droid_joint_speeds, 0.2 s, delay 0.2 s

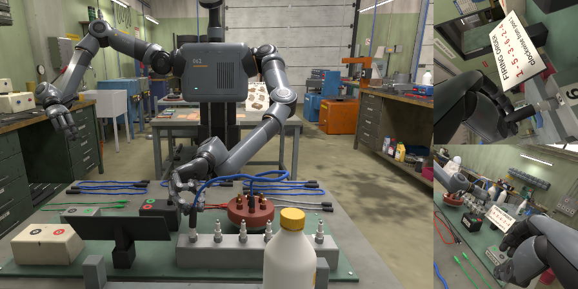R joints 3 120 -59 102 32 52 60, 425 -473 226, 16 38 -91, 81 48 34, 24, tips 17 27 124, 25 67 124, 6 67 124, -13 40 67. L joints 57 22 -78 53 -43 -30 51, 778 -4 154, 88 33 -34, -39 91 -14, 13, tips 16 -25 124, 24 -55 125, 6 -54 124, -13 -40 67. Torso joints 724. Base. Camera 1361 107 473, -96 -8 -28, -8 100 -1

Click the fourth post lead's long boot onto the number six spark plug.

[0.00, -0.02, 0.02, -0.02, -0.03, -0.01, 0.03, 0.75, 0.000, 0.000, 0.000, 0.000, 0.000, 0.000, 0.000, 0.000, 0.000, 0.000, 0.000, 0.000, -0.02, -0.10, -0.01, -0.23, -0.15, 0.10, 0.17, 1.00, 0.008, -0.042, -0.019, -0.003, 0.027, -0.009, 0.000, 0.023, -0.009, 0.000, 0.000, -0.005, 0.000, 0.000, 0.000, 0.00]
